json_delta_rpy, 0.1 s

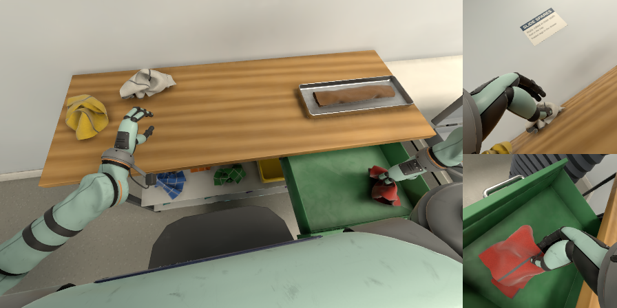R 197 -550 812, -1 -38 -93, 3 92 -38, 1, tips 13 33 103, 18 46 104, 4 46 105. L 438 148 943, 73 -34 -60, -61 7 -79, 23, tips 12 -21 104, 18 -57 106, 4 -57 106. Base. Head -10 58. Camera 119 -13 1352, 42 -9 -90, -17 -98 2

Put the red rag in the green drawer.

{"right": {"position": {"x": 0.2, "y": 7.1, "z": -6.8}, "grip": 0.00}}
